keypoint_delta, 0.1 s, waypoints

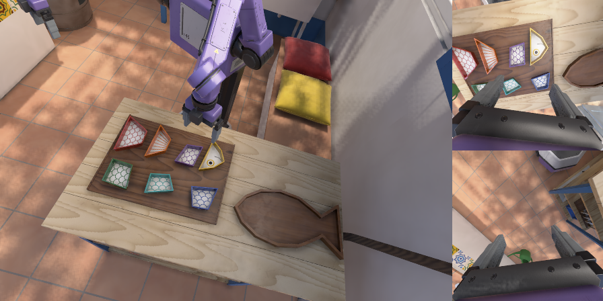R -576 657 864, 0 100 0, 77 0 -63, 94. L 35 610 432, 4 100 -2, 85 -4 -53, 94. Base. Camera 879, 16 85 51, 98 -19 0

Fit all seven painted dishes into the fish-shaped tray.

R500500500 L423547530471501526535499469 B500500499
